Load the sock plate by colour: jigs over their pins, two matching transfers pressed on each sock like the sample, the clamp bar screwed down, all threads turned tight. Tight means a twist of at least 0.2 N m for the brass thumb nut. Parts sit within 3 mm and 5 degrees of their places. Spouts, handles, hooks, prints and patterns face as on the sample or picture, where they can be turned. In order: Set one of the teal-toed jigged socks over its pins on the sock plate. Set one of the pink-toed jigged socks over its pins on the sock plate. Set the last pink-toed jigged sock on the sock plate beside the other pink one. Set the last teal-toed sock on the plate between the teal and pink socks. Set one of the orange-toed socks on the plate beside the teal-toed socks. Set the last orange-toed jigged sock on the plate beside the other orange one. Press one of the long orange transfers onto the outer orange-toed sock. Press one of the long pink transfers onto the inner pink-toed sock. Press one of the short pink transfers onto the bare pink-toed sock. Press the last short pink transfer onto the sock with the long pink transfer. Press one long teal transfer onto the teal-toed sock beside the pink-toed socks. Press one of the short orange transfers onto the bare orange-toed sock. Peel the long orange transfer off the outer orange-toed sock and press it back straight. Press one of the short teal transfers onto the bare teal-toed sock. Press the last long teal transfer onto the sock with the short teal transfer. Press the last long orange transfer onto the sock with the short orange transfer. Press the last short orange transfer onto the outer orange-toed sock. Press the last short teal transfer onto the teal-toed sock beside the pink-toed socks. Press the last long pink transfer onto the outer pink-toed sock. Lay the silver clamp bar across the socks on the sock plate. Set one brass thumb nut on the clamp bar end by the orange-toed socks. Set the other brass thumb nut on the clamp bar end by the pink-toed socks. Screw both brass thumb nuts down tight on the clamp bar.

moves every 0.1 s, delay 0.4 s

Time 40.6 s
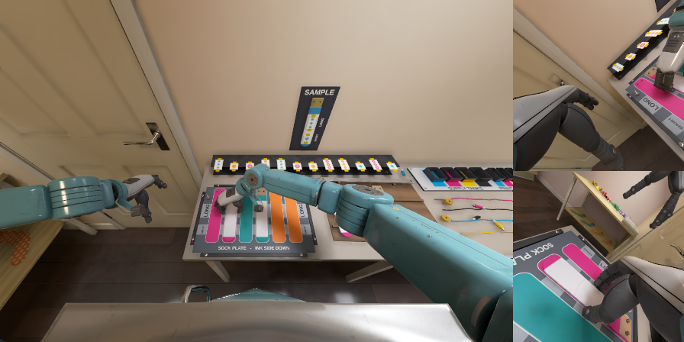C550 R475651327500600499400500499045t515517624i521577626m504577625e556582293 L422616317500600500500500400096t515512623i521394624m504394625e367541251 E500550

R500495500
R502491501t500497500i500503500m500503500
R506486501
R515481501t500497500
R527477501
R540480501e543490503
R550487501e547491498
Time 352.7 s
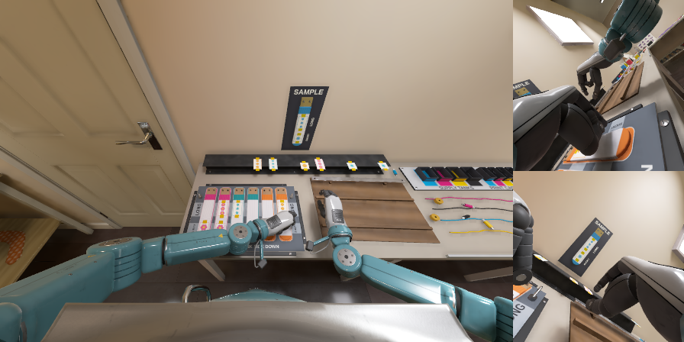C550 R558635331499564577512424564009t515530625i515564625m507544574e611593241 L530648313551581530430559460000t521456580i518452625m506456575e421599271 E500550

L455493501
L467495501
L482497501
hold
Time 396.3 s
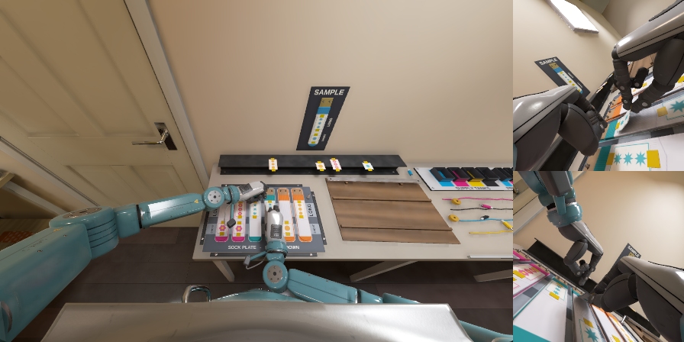C550 R513646323500564576513424564000t515539624i517551625m506544566e575611245 L508646338547584526427554458000t521456580i518455624m506457575e414595273 E500550

R499501499
hold
hold
L503501500
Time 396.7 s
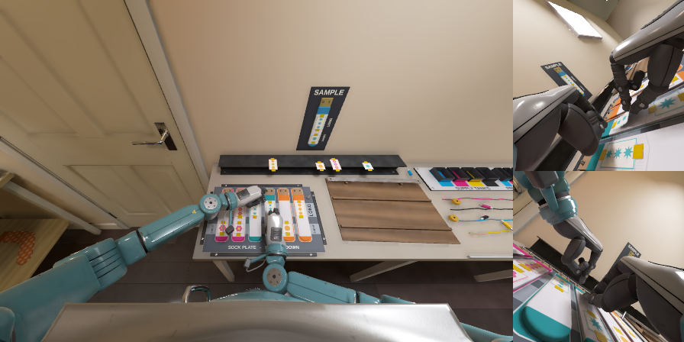C550 R513649322500564576513424564000t515539624i517551625m506544566e574611244 L507647336550581529429558459000t521456580i518455624m506457575e416600268 E500550

L506502500
L510504500
L511506500
L510507500
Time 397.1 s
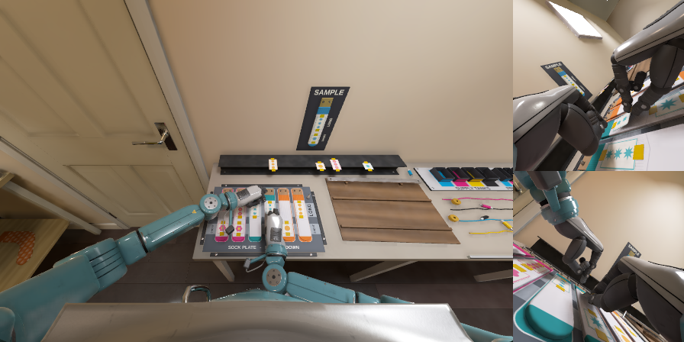C550 R513649322500564576513424564000t515539624i517551625m506544566e574611244 L507647336550581529430558459000t521456580i518455624m506457575e416600268 E500550

L506508500
L503508499
L499508499
L498508499
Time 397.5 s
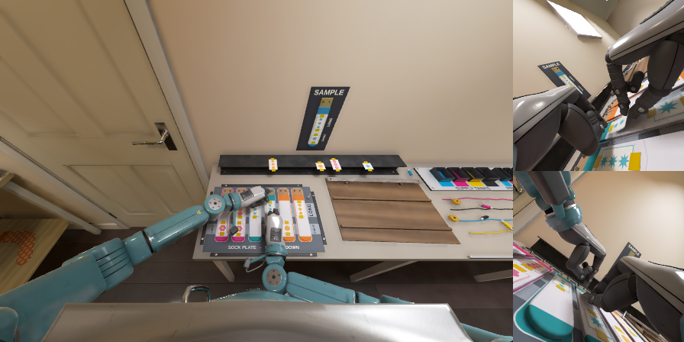C550 R513649322500564576513424564000t515539624i517551625m506544566e574611244 L511648336551581529430558459000t521456580i518455624m506457575e419601268 E500550

Rt500504499i500500499 L497509499
Rt500501500 L497509499500500500500
R500499500t500499500i500501500 L497509499
R500498500t500499500i500502501 Li500499500
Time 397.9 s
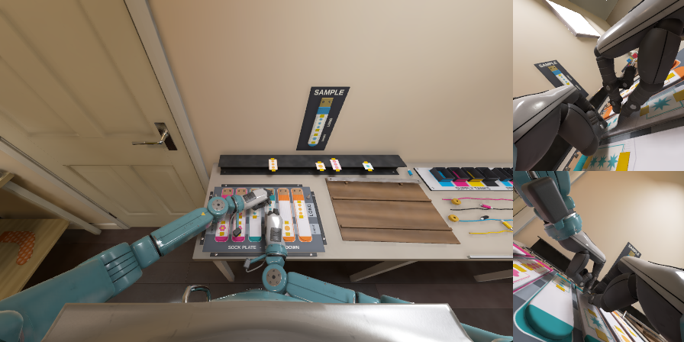C550 R513649322500564576513424564000t516539624i517551625m506544566e574611244 L512652336551581529430558459000t521456580i518454624m506457575e424603266 E500550

R500498500t500499499i499503501
R500498500t500499499i499505501 Li499499500
R500498499t500495500i499508501m500500501
R500497498t500490500i499511501m500500504
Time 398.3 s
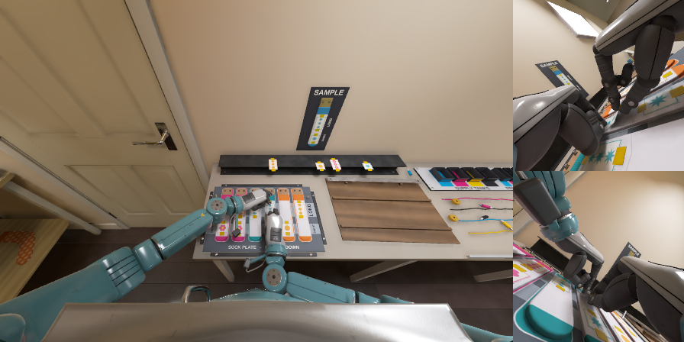C550 R513649322500564577513424564000t515538625i517550625m506544566e574611245 L512652337552580529430560460000t521456580i517452624m506457575e425604265 E500550

Rt500490500i499512501m500500506
R500499497t500492499i499510500m500500506
R499499495
R500499497t500502500i500501498m500500502 Li500499500
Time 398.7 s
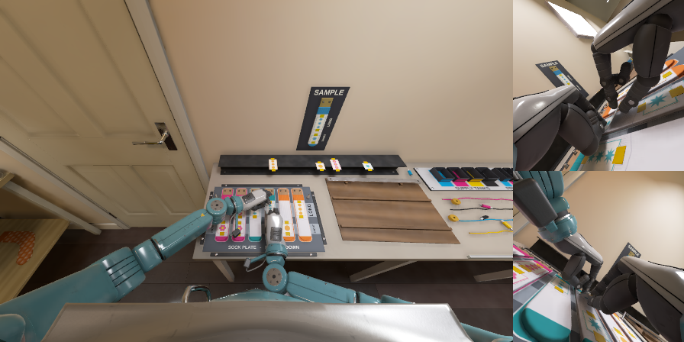C550 R513648322500564577513424564000t515535624i516552626m506544566e574611245 L512652336552580529431560460000t521456580i517452625m506457575e425604265 E500550

R500500498t500505501m500500501
R500500498t500507500
R500500497t500505500
R500499494e503499500
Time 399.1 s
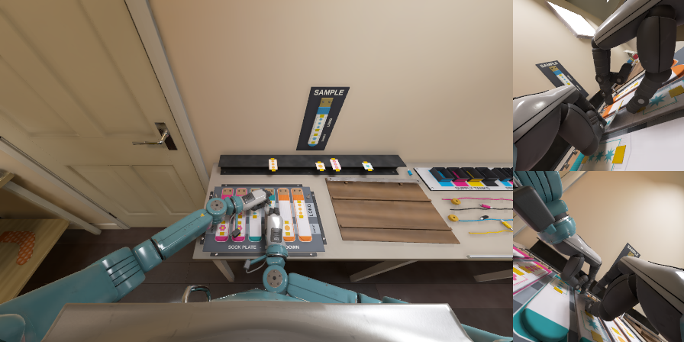C550 R513647321500564576513424564013t515525624i516562626m506544573e575611244 L512652337552580529430560460000t521456580i517451625m506457575e425604265 E500550

R501499492
R501500492
R500501493
hold
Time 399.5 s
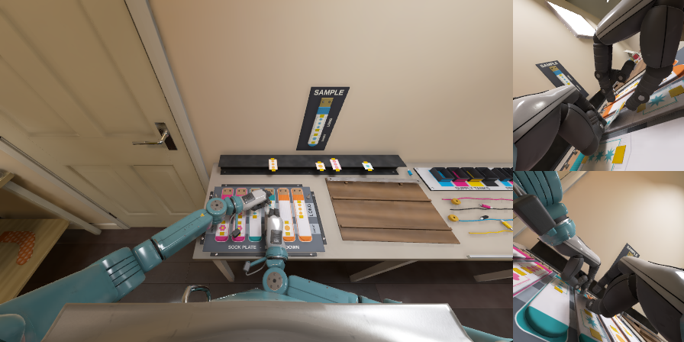C550 R513647319500564576513424564005t515532624i516561626m506544574e575611243 L512652336552580529431560460000t521456580i517451625m506457575e425604265 E500550

R500500499
hold
hold
hold
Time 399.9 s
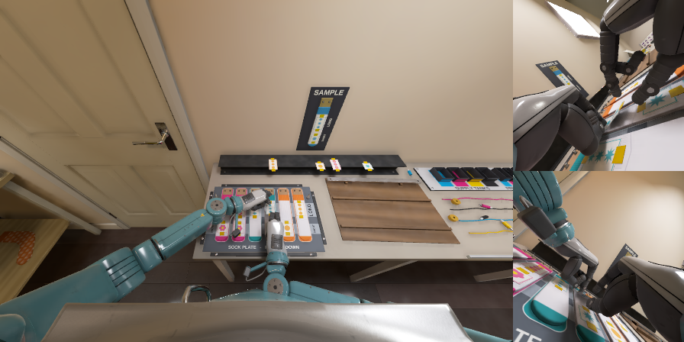C550 R513647316500564577513424564005t516532624i516561626m506544574e576611242 L512652336552580529431560460000t521456580i517451625m506457575e425604265 E500550

Li499499500
Li499498500
R500501502 Li499498500
Li499498500
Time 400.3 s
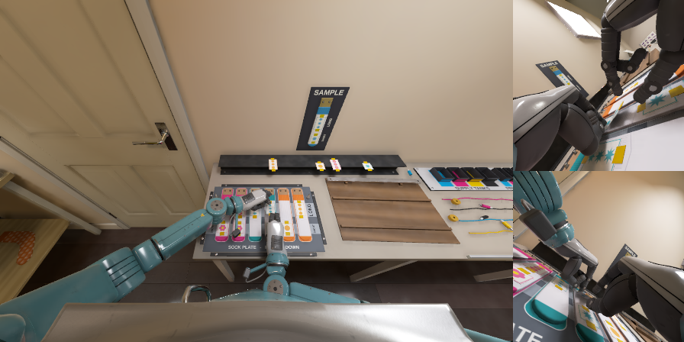C550 R513647315500564577513424564005t516532624i516561626m506544574e576611242 L512652336552580529431560460000t521456580i517451625m506457575e425604265 E500550

Li499498500
Li499497500
Li499497500
Li499497500
Rt499497500i499503500 L499506501i499497500
R501500501 L500504501i499497500
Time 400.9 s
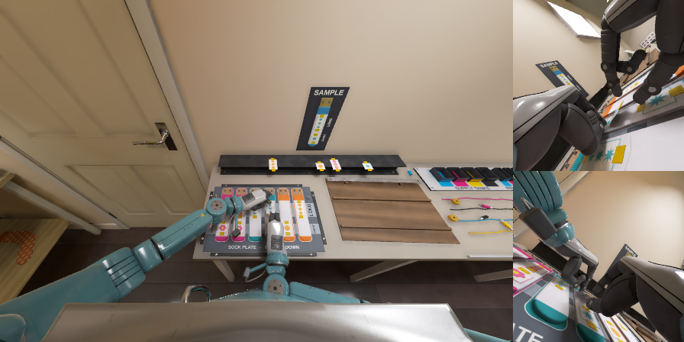C550 R513647316500564577513424564005t516532624i516561626m506544574e576611242 L512652336552580529430560460000t521456580i517451625m506457575e425604265 E500550

R502499501t500497500 L502500502i499497500
R502499501 L503496503i499496500
R502498500 L503495503
R503498500 L501497503
R503498500 L499501502i500499500
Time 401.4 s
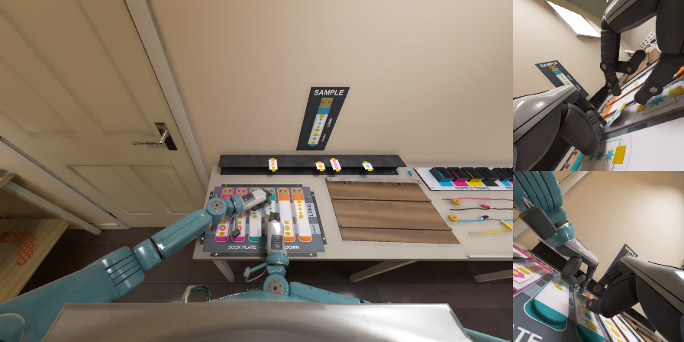C550 R514647316500564576513424564009t515530624i515564626m506544574e577611242 L512652336551581529430559459000t521456580i517451625m506457575e424604265 E500550

R502498500 L498505502i500501500
R502498500 L499506501
R503498500 L500502500
R503498500 L500499497
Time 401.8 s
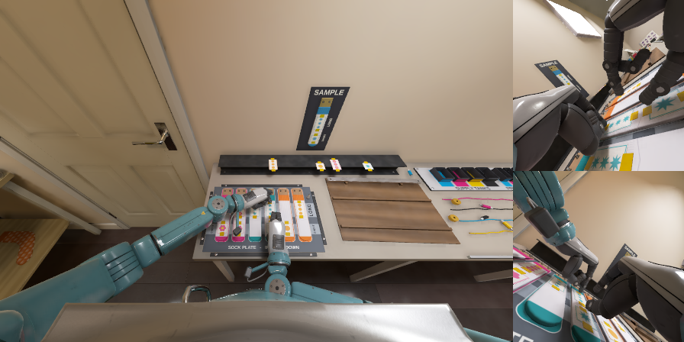C550 R515646316500565576513424564009t515529624i515564626m506544574e577611241 L512651337551581529430559459000t521456580i517451625m506457575e424603267 E500550

R503498501 L501495493
R502497500 L502494487
R502497500 L501497482
R503498500 L500502482
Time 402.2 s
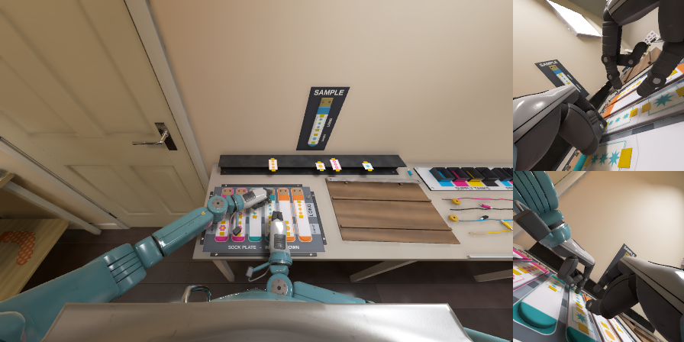C550 R516645316500565576513424564009t515529624i515564626m506544574e579611241 L512652337551581529430559459000t521456580i517452625m506457575e424603266 E500550

R503498500500499500500 L499507488
R503498500 L498506495
R503498500 L500501498
R502498500 L501497495
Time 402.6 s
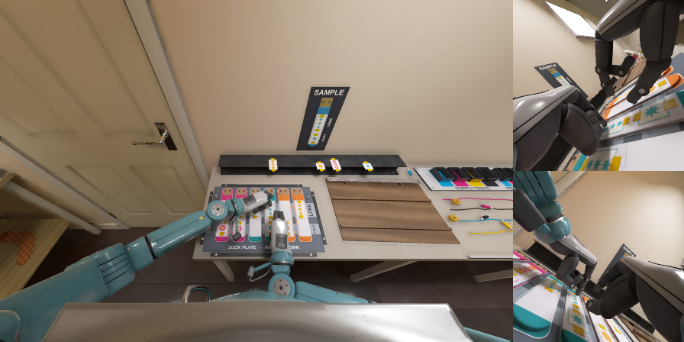C550 R517644316500565576513424564009t515529624i515564626m506544574e580610241 L513651331551581529430559459000t521456580i517452625m506457575e419602265 E500550

R502498500 L501494489
R502497500 L500495484
R503497500 L500500482
R503498500 L500504485
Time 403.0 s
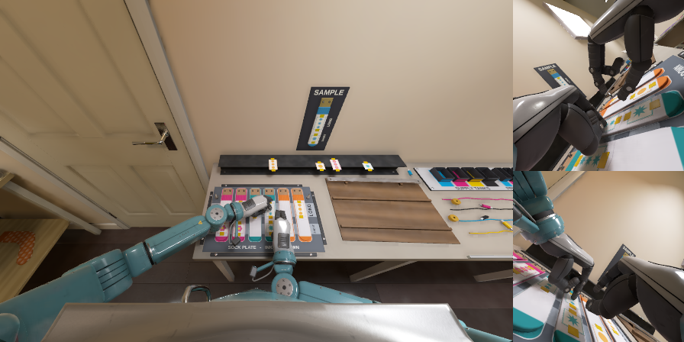C550 R518643316500565576512424564009t515529624i515564626m506544574e582610241 L512652329551581529430559459000t521456580i517451625m506457575e419603263 E500550

R503498500 L500507492
R502498500 L499506497e507511483
R502498500 L499502499
R502498500 L500496501
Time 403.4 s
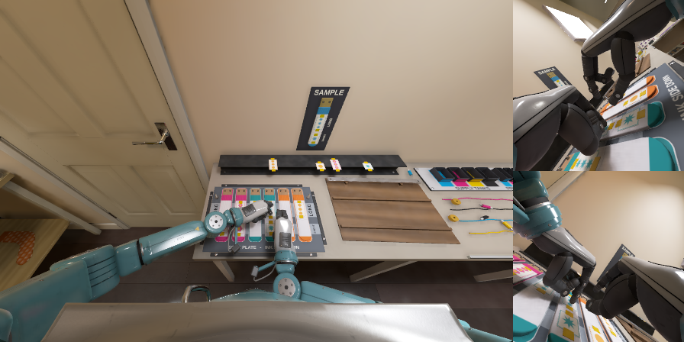C550 R519642316500565576512424564009t515529624i515564626m506544574e583610241 L512651323551581529430559459000t521456580i517452625m506457575e414600265 E500550

R503498500 L499489503i500502499
R502498506 L490485510
R501498514 L477485518
R500499528 L468486526
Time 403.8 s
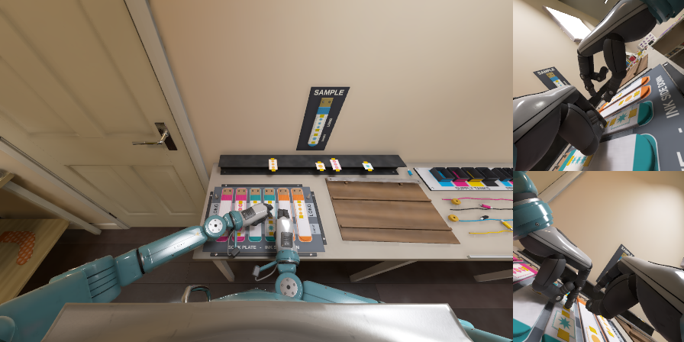C550 R520641316500565576512424564009t515529624i515564626m506544574e584609241 L512652322551581529430559459000t521456580i517451625m506457575e415603260 E500550

R499500543e492498526 L461486532i500501500
R498500554e488497533 L459488533
R497500558e485495534 L463489530i500501500
R497501557e482494533 L473492522i500499500
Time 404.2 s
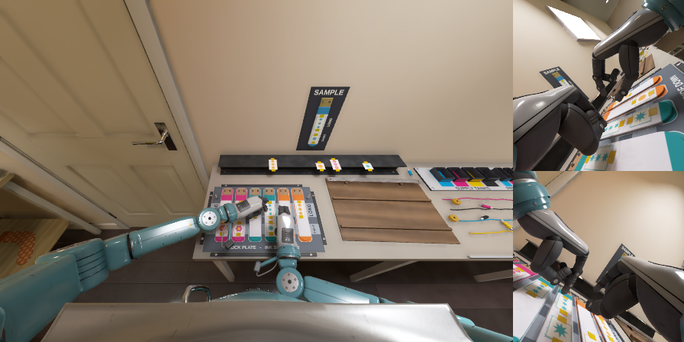C550 R520640320500565576512424564009t515529624i515564626m506544574e584609242 L506646327551581529430559459000t521456580i517453624m506457575e409597268 E500550

R497500556e480492533 L485495512
R498500551 L494499505
R499500541
R499501526 Li500498501
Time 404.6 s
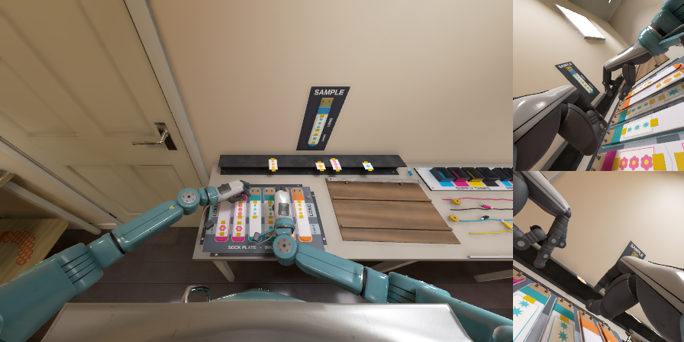C550 R520640342500564577512424564009t515529624i515564626m506544574e580608254 L490641340551581529430559459000t521456580i517453624m506457575e406597264 E500550

R499500512
hold
hold
hold
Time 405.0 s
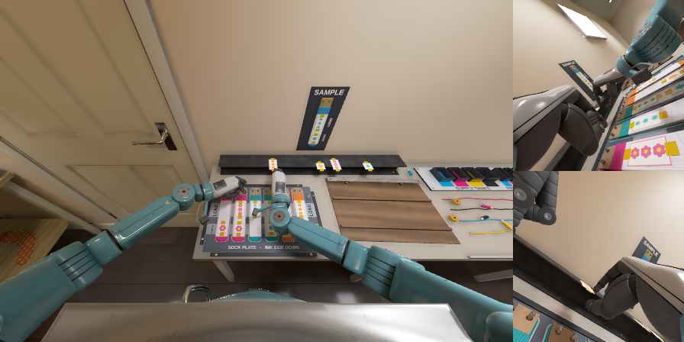C550 R519641362500564576512424564009t515529624i515564626m506544574e570604267 L488640342551581529430559459000t521456580i518454624m506457575e405596264 E500550

hold
hold
R500500499
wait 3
R500500503
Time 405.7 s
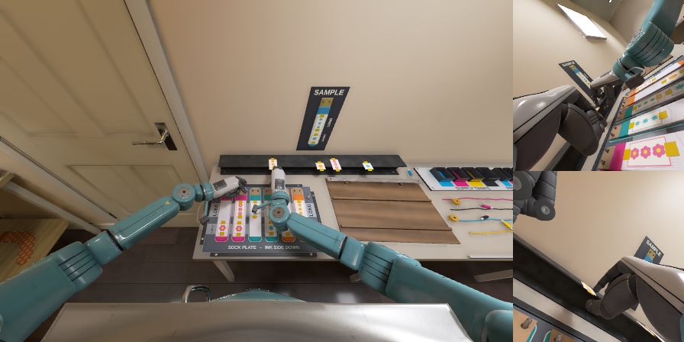C550 R519640363500565576512424564009t515529624i515564626m506544574e570604268 L488640342551581529430559459000t521456580i518452625m506457575e405596265 E500550

R499500507
R499499511
R499499514t500502500i501496500
R499499512t500505500i501494500
R499499509i501494500
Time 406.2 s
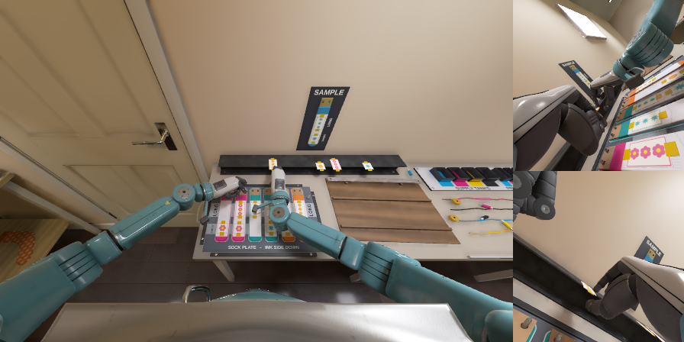C550 R519640364500565576512424564009t515529624i515564626m506544574e570604268 L488640342551581529430559459000t521456580i518452625m506457575e405596265 E500550

R501499505t500504500i501494500
R501499502t500504500i501494500
R500499500i501494500
R500498500t499504500i500495499
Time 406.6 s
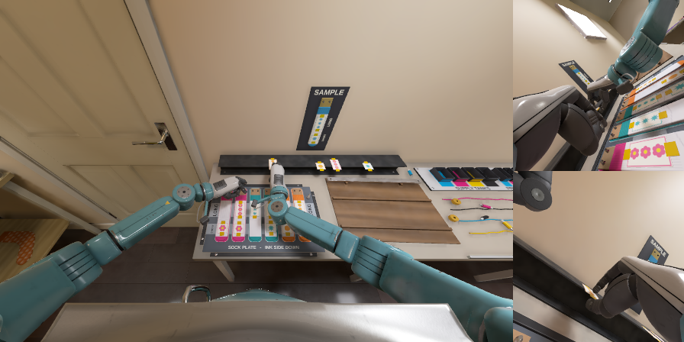C550 R518640369500565576512424564005t515532624i516560626m506544574e567602271 L488640342551581529430559459000t521456580i518452625m506457575e405596265 E500550

Rt500504500i500498499
Rt500505500
Rt500502499i500495499
Rt500503499i501492498m500500497
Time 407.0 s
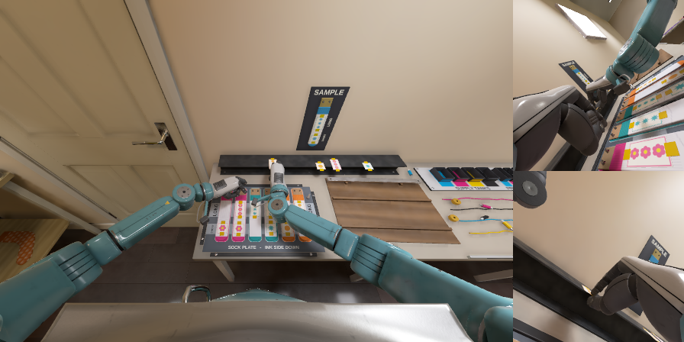C550 R518639370500564576512424564000t515536624i517554626m506544574e566602272 L488640342551581529430559459000t521456580i518452625m506457575e405596265 E500550

hold
R500500500t500504499m500500497
R500498500m500500497
R500496501t501505498m500500497
